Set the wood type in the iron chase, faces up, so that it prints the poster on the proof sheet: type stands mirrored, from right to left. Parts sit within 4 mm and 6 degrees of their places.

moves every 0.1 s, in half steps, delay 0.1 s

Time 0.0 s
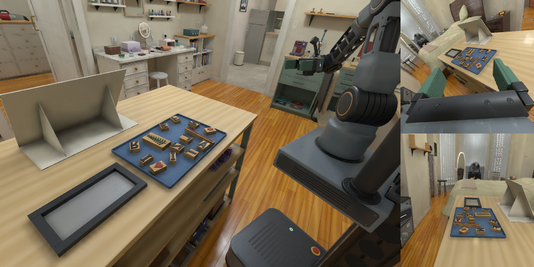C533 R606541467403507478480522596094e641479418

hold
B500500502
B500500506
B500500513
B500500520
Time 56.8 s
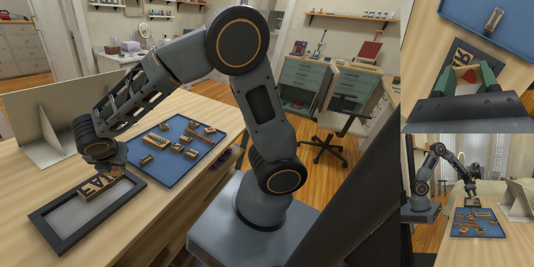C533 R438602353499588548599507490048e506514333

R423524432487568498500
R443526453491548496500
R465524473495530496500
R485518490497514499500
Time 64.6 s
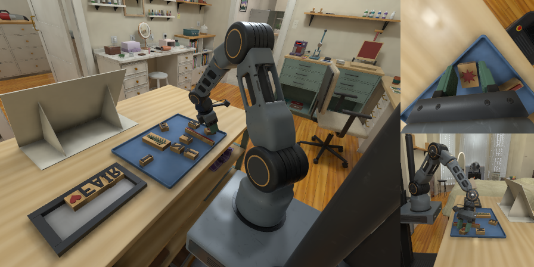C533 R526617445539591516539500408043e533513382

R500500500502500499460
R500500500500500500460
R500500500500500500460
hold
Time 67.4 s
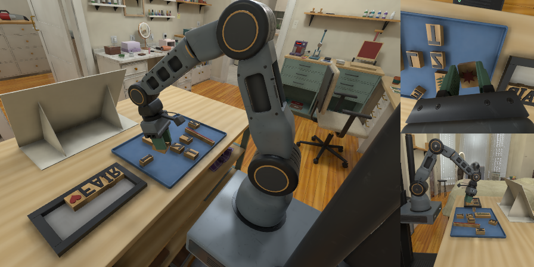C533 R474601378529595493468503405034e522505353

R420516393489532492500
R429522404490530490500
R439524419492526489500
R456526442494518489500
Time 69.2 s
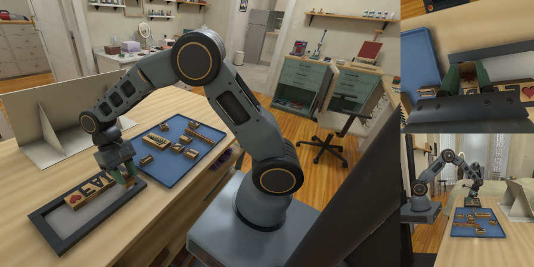C533 R454613353537590477444502417034e503518349

R500510500
R500512500
R500512500
R500510500
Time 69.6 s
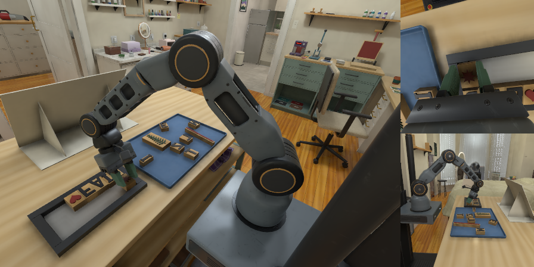C533 R454615353537590477444502417034e501519349

R500510500
R501510502
R504506503
R505502502
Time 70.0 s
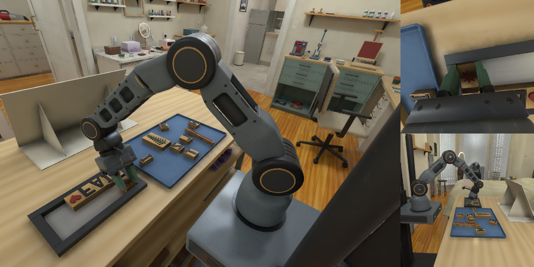C533 R455617353537590477444502417034e501519350

hold
R503498501
hold
hold
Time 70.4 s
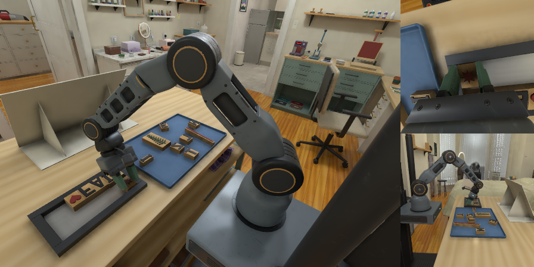C533 R455617353536590477444502417034e501519350

R502500499499500498510
R502500499499500498505
hold
R502500499500500500500
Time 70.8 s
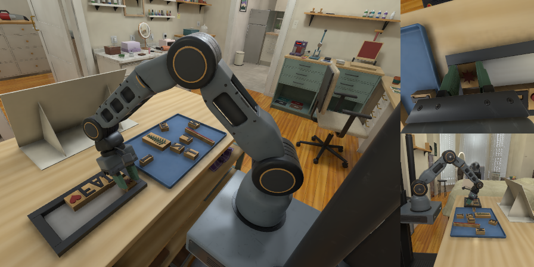C533 R455617353537590477444502417043e501519350

hold
R500492500
R499482503500502500500
R501472511501508502500
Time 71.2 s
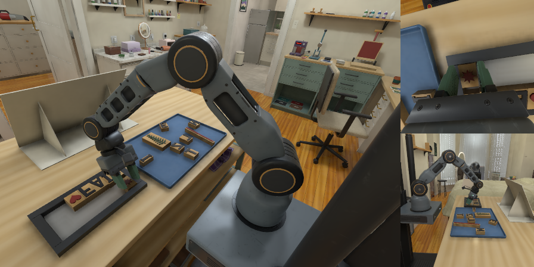C533 R455615354536590477443502418039e502518350

R502466521503516505500
R503462544503534510500
R503462569504552512518
R507464594503570510500
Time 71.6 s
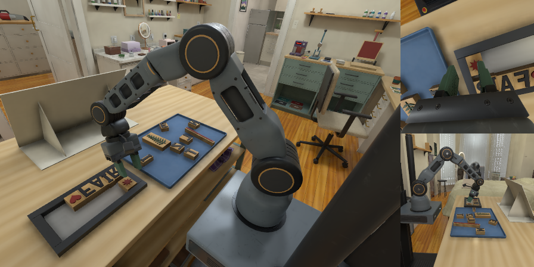C533 R456608363524593471425499434039e509513354

R509470611502582508500
R509478620501588506500
R510486621497588504500
R510490621496586505500
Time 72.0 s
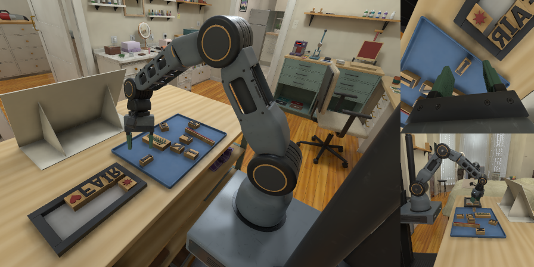C533 R458603388498593464400495493057e518511364

R511496623495584503500
R509500624493580504500
R509506624493578504500
R512510625491578505500
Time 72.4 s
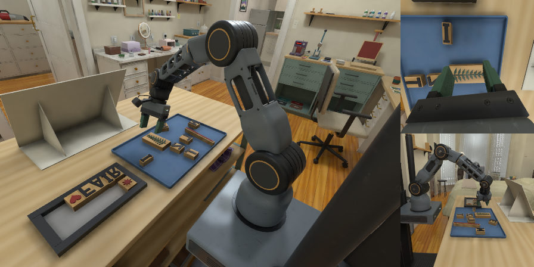C533 R461603418471591469419494559057e522514375

R510512621489574506500
R509518611489564506500
R509522593490552503500
R506524567492538502500
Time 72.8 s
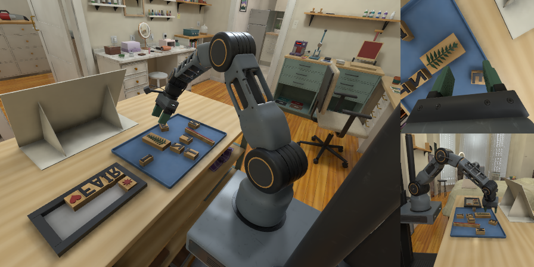C533 R464606439457588478451498587057e524522387

R502524542494524501500
R499520519498512501500
R498514505
R499506498500500500500
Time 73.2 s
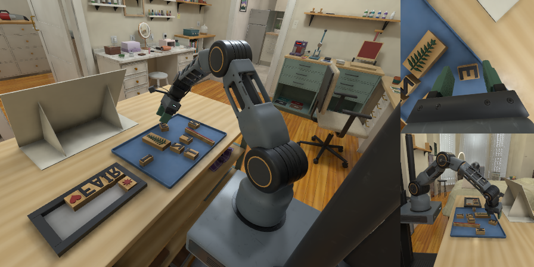C533 R464610445454587481462500592057e524525390

hold
hold
R501510497
R501518497500498500500
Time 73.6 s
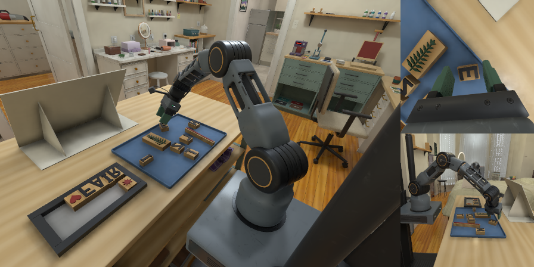C533 R464611445454587480462501592057e524526391

R501520497
R499518498
R499518498
R499518498
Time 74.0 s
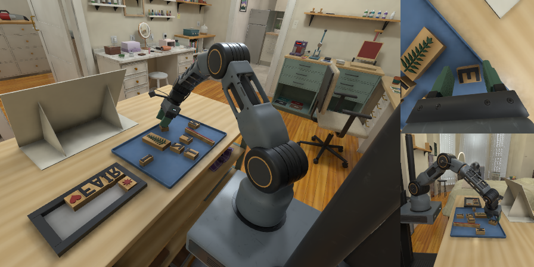C533 R464615444454587480461501592057e523527392

R500514500
R500508500
hold
hold
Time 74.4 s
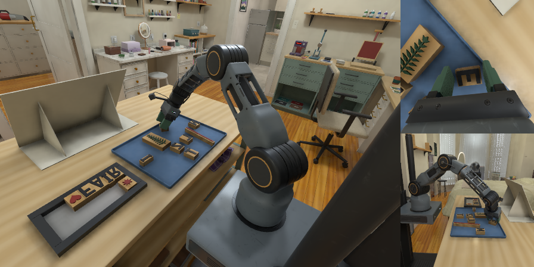C533 R464617444454587480461501592057e522528392

R500500500500500500460
R500500500500500500460
R500500500500500500460
hold
R500500500500500500460
R500500500500500500490
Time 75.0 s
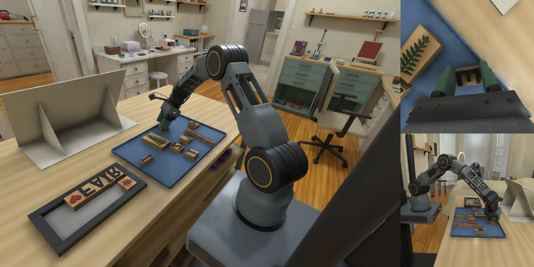C533 R464617444454587480461501592048e522528392

R500500500500500500490
R500500500500500500490
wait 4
R500492500
R500482500
R500470500
R501462497502498499500
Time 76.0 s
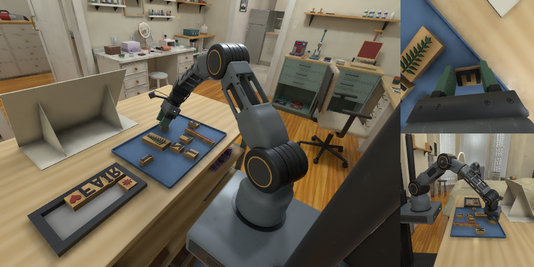C533 R464613444454587480461501592048e523527391

R497458486504498503500
R492456468506496503500
R489460440506494503500
R484468414504492503500
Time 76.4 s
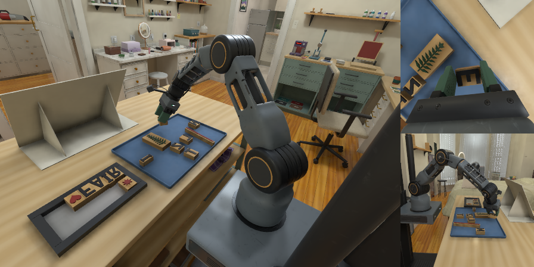C533 R462604437453586482458496591048e525519384

R480476390498488501500
R478484378497484499500
R477490372497482499500
R475494368497482499500
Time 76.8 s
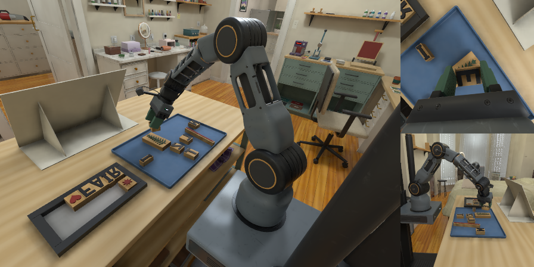C533 R457601411455586477449496586048e526509370

R475498368497480499500
R477500367497478499500
R478502369498476501500
R477504372500474500500
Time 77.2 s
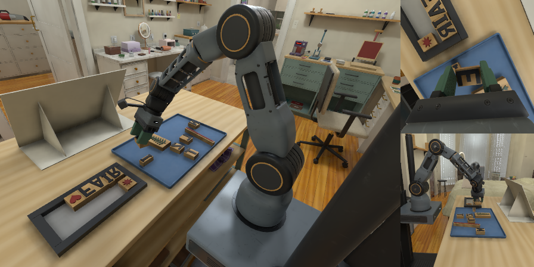C533 R451601379460586469434497575048e526505359

R476510370500472500500
R477514372500472500500
R481520383499476498500
R483524400498478496500
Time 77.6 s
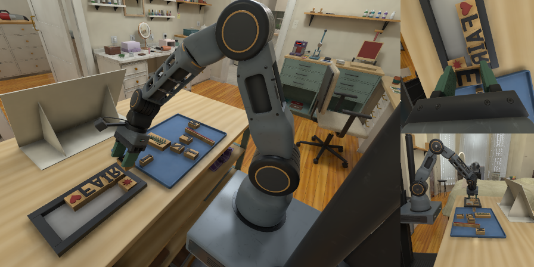C533 R447604356467587463422497563048e523504350

R487526428498484496500
R493526456498490496500
R496522480
R497514495
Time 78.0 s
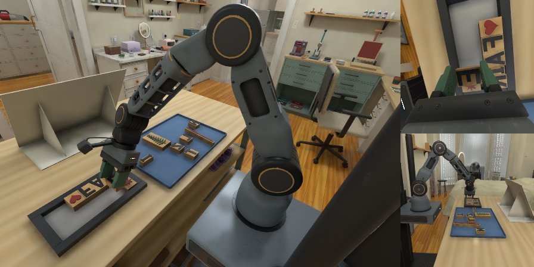C533 R445609344472587460417500556048e518507348

R499508498
hold
R500500500
hold
hold
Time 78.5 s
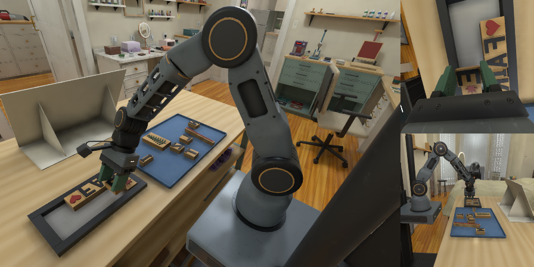C533 R445610344472587459417500556048e517507348

hold
R500502500499500498500
R500506500
R500510500499500498500
R500512500
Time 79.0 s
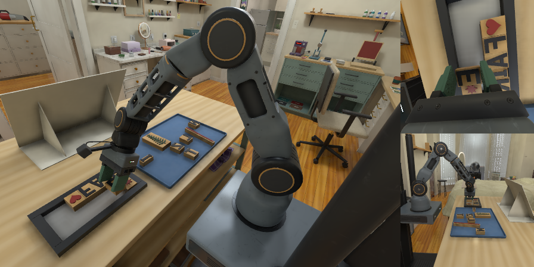C533 R445611344473587459417501556048e516508348

R500512500
R500510500
R501510502
R501510502
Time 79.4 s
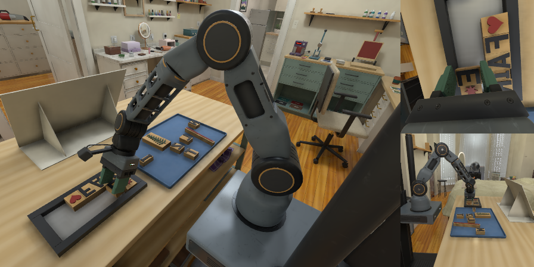C533 R445614344473587459417501556048e514509349

R500510500
R500512500
R500512500
R500510500
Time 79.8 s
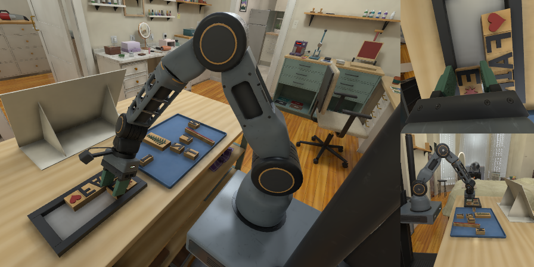C533 R445616344473587459417501556048e513510349

R503508501
R505504502
R505500502
hold
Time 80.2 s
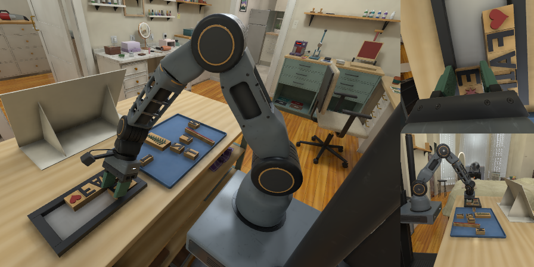C533 R446617345473587459417501556048e513510350

hold
R503500501499500498510
R503500501499500498505
hold
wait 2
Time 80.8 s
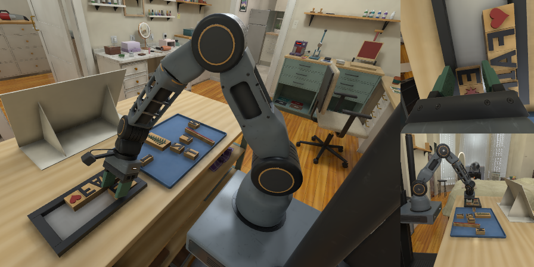C533 R446617345474587459417502556053e513510350

R498492501
R499484503
R505474509503494505500
R510466519509486509500
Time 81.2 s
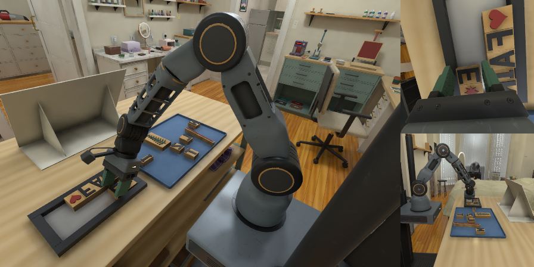C533 R446615345474587459417501555053e515508349

R520462542520470517500
R528460566532454526504
R542466591543440525500
R551472609549428519500
